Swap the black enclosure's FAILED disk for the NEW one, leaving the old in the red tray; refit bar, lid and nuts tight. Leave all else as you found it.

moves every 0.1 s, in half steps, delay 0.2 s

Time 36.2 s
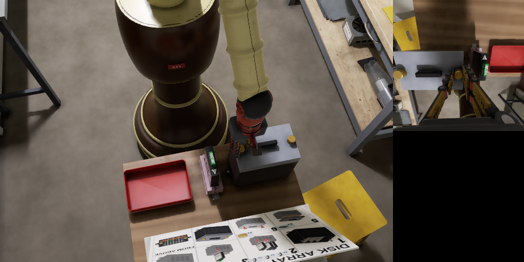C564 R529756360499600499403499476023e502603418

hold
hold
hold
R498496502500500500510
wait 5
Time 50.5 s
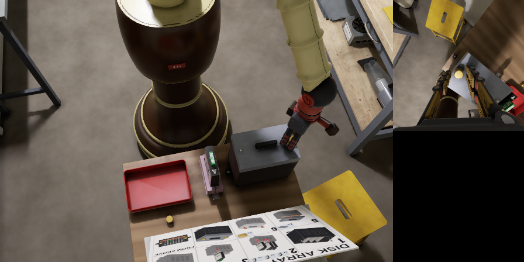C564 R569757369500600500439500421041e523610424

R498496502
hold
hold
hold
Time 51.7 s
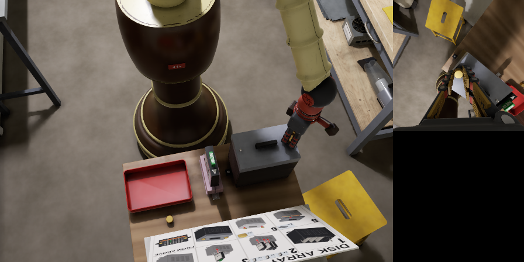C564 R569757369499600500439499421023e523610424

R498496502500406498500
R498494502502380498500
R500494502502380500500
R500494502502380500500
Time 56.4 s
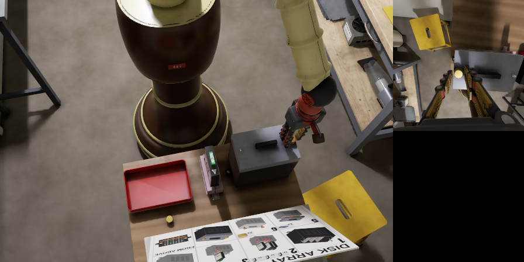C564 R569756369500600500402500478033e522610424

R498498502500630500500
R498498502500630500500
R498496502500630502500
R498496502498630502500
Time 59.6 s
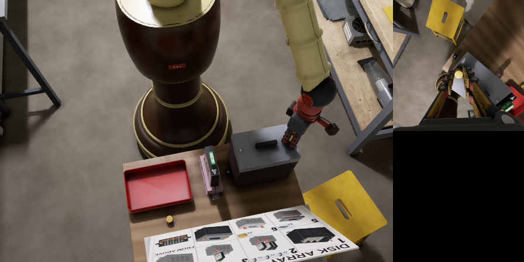C564 R569757369500600500443500418023e522611424

R498494502500374500500
R500494502502370500500
R500494502502370500500
R500494504502370498500
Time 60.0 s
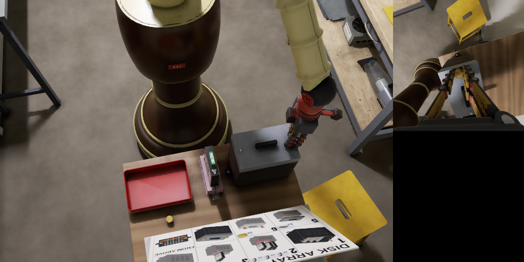C564 R569757369500600499508499400023e522611424

R500494504502370498500
R500494504502370498500
R500494504502368498500
R500492504502370500500
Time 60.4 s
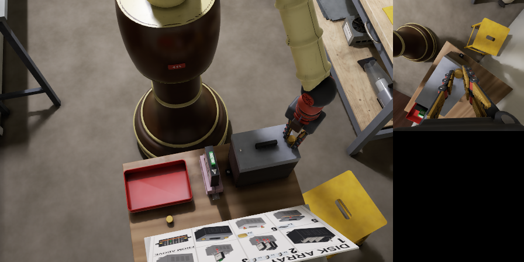C564 R569757368500600499589500454023e522610424

R500492504502370500500
R500492504502370500500
R500492504502370498500
R498492504502370498500
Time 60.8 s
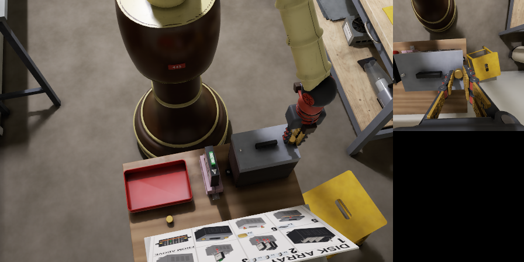C564 R569757368499600499591501541023e522610424

R498492504502370500500
R498492504502370500500
R498492504502370500500
R498492504502370500500
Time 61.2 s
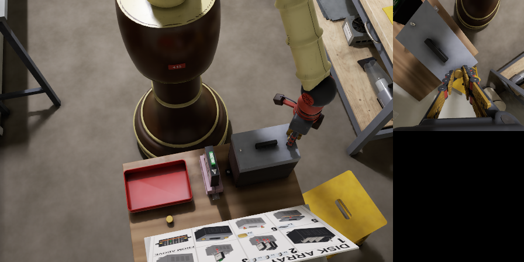C564 R569757368500600499536501593023e522610424

R498492504502370500500
R498492504504370500500
R498492504504370500500
R498490504502370500500
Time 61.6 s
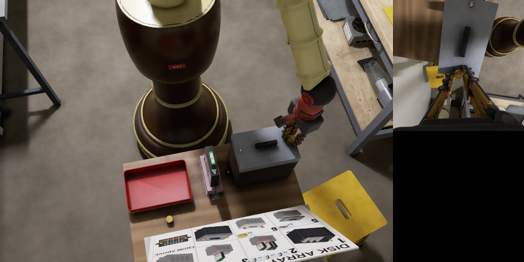C564 R569757368500600499449501586023e522610424

R498490504502370500500
R498490504502370500500
R498490504502370500500
R498490504500388500500
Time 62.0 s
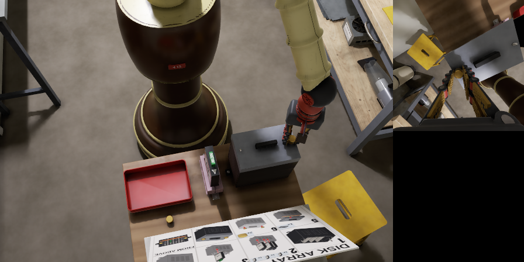C564 R569757368500600500401500514023e522610424

R498490504500434500500
R498490504500476500500
hold
hold
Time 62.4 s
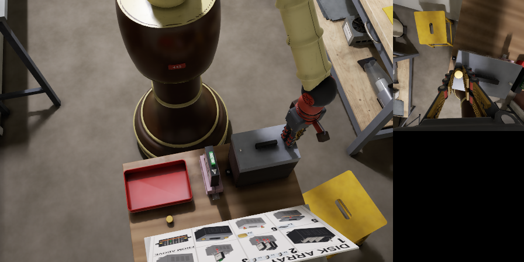C564 R569757369500600500412500452023e522610424

R498496502500500500500
hold
hold
hold
R498496502500500500510
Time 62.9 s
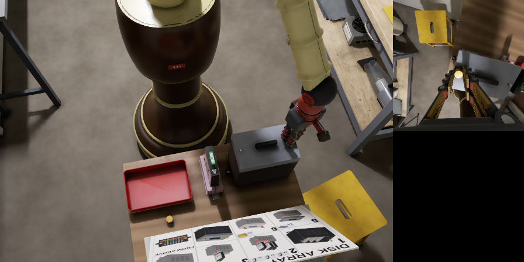C564 R569757369500600500412500452023e522610424

hold
hold
hold
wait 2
R496496502500502500500
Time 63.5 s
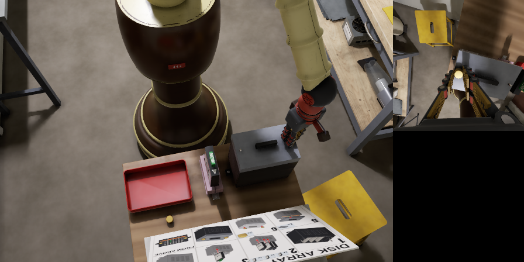C564 R569757369500600500412500452026e522611424

R498494502500534500500
R498492504500582500500
R498492504498616500500
R498494504498628500500
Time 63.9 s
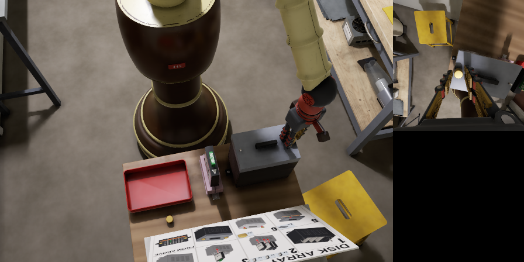C564 R569756369500600500406500465033e522610424

R498496502498630500500
R498498502500630500500
R498498502500630500500
R498498502500630500500
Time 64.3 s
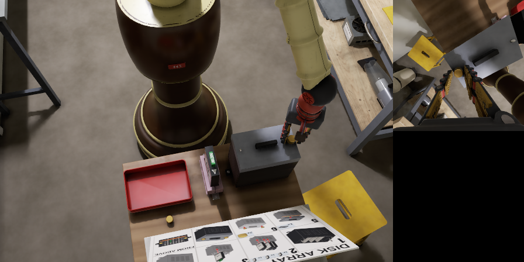C564 R569756369500600500413500550033e522610424

R498496502498630502500
R496496502498630502500
R498496502498630500500
R498496502498630500500
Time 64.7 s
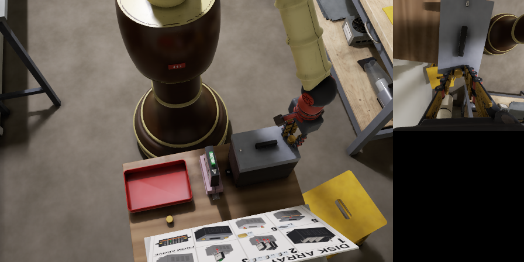C564 R569756369500600500485500599033e522610424

R498496502500630500500
R498496502500630500500
R498498502500630500500
R498498502498630500500
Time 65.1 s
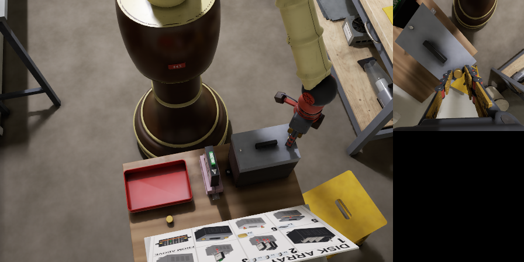C564 R569756369500600500568500573033e522610424

R496498502498630500500
R496496502498630500500
R498496502500630500500
R498496502500630500500
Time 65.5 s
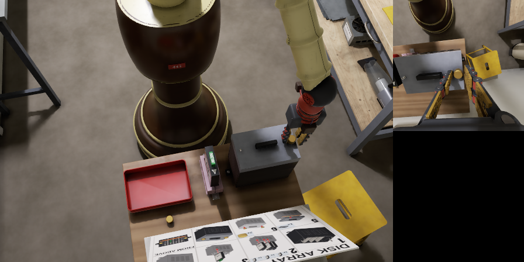C564 R569756369500600500600500492033e522610424

R498496502500630500500
R498496504498630500500
R498496504498630500500
R498496504498630500500
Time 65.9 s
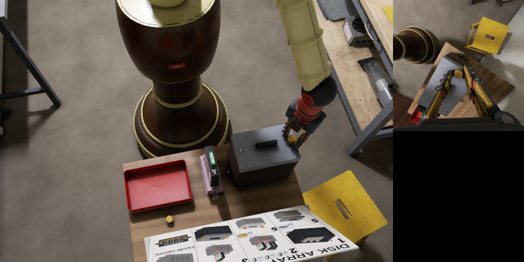C564 R569756369500600500556500417033e522610424

R498496502500630500500
R498498500500628500484
R498498500500598500500
R498496502498550502500
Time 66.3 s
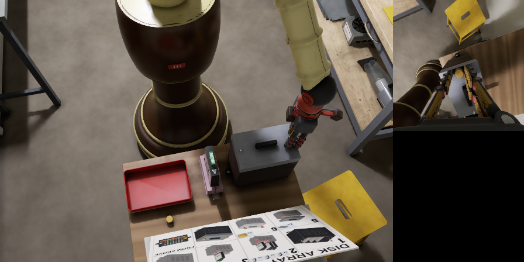C564 R569756369500600500470500405033e522611424

hold
R498496504500500500500
hold
hold
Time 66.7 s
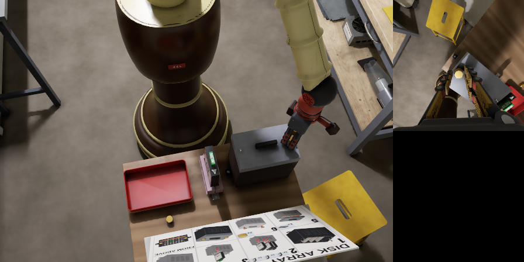C564 R569756369499600500440499420032e522611424

hold
hold
R498496502500500500493
R498496502500500500504
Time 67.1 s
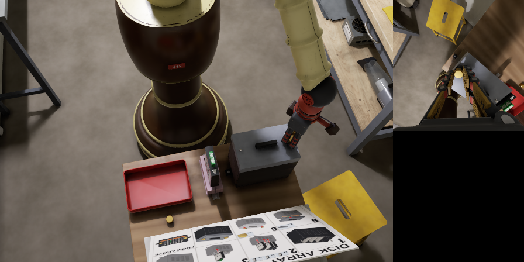C564 R569756369500600500440500420023e522611424

R498496502500470500500
R498496502500420500500
R498496504500384500500
R498496504500372498500
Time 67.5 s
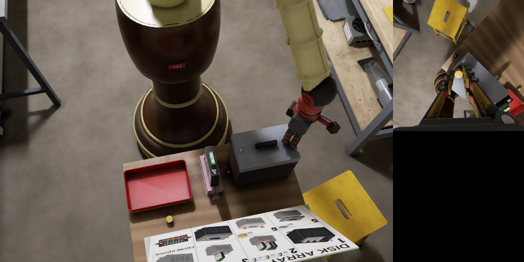C564 R569756369500600500461500408023e522611424

R500496504502370498500
R500496502502370500500
R500496504502370500500
R500496504502370500500
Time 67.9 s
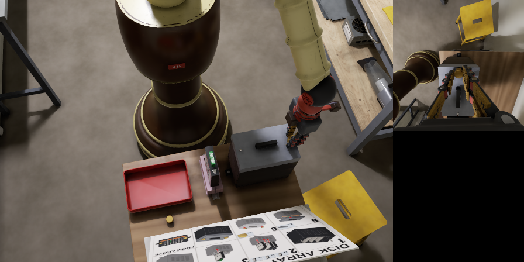C564 R569756368500600500537500407023e522610424

R500496504502370498500
R500496504502370498500
R500494504502370498500
R500494504502370500500
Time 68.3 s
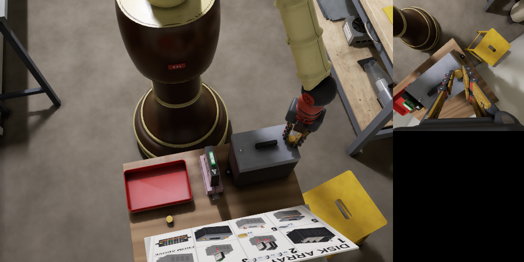C564 R569756368500600499598500481023e522610424

R500494504502370500500
R500494504502370498500
R500494504502370498500
R498494504502370500500
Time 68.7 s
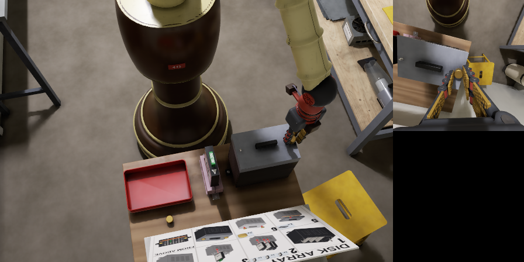C564 R569756368499600499583501556023e522610424

R498494504502370500500
R498494504502370500500
R498494504502370500500
R498494504504368500500
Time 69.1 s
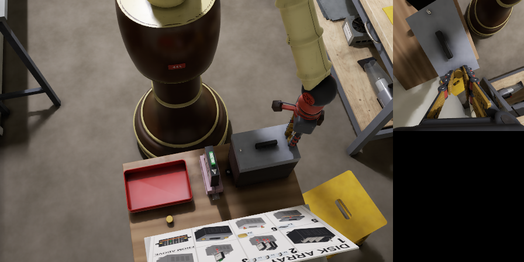C564 R569756368500600499507501600023e522610425

R498494504504368500500
R498492504504370500500
R498492504502370500500
R498492504502370500500
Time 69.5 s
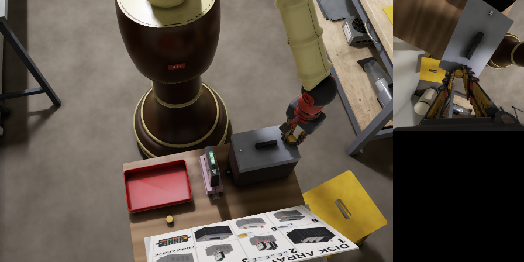C564 R569756368500600499426500567023e522610424

R498492504502370500500
R498492504502372500500
R498492504500402500500
R498492504500448500500
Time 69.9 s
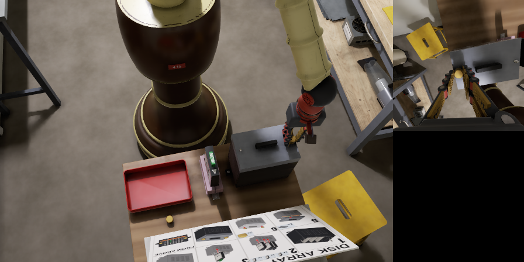C564 R569756368500600500401500484023e522610424

hold
hold
R498496502500500500500
hold
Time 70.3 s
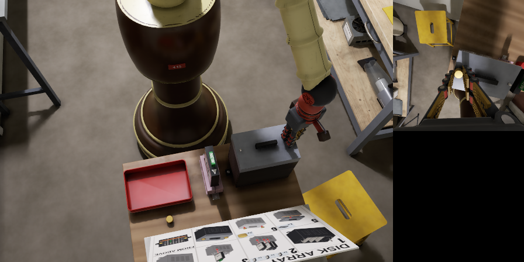C564 R569756369500600499412499452023e522610425

hold
hold
hold
R498496502500500500500
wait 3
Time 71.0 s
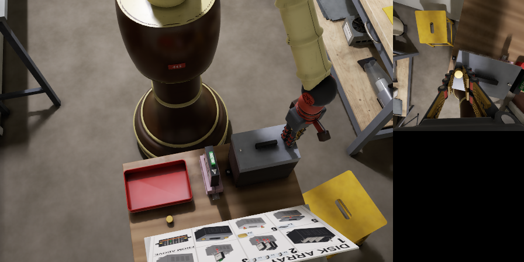C564 R569756369500600500412499452023e522610424

R498496502500500500510
hold
hold
hold
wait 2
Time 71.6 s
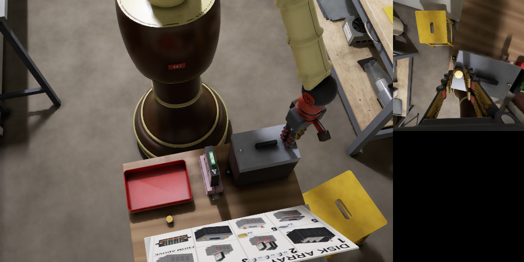C564 R569756369500600500412499452034e522610424

R498496502500516500500
R498494502500556500500
R498494504500596500500
R498494504498620500500
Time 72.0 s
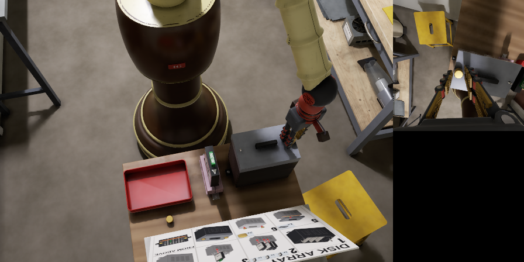C564 R569756368499600500409499458033e522610424

R496496504498626500500
R498496502498630500500
R498496502500630500500
R498496500500630500500
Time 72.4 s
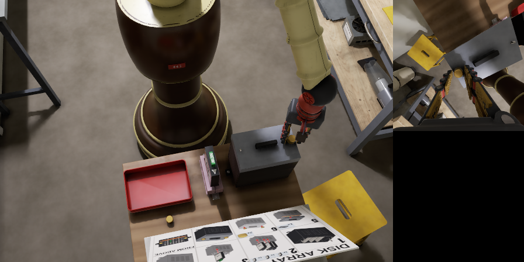C564 R569756369500600500407500537033e522610425

R498498502498630500500
R498498502498630502500
R498496504500630502500
R498494500500630500500
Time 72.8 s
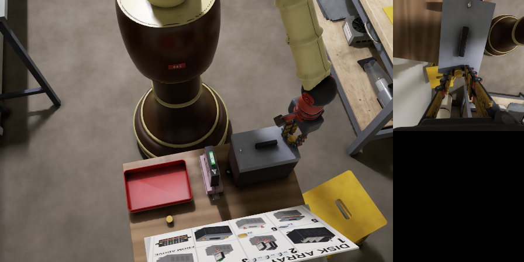C564 R569756369500600500483500599033e522610424

R496496502498630500500
R496498502498630500500
R498498504498630500500
R498496502500630500500
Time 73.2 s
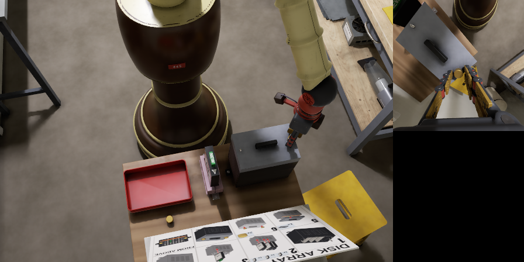C564 R569756369500600500558500582033e522610424

R498496502500630500500
R498496500498630500500
R498498502498630500500
R498496504500630500500
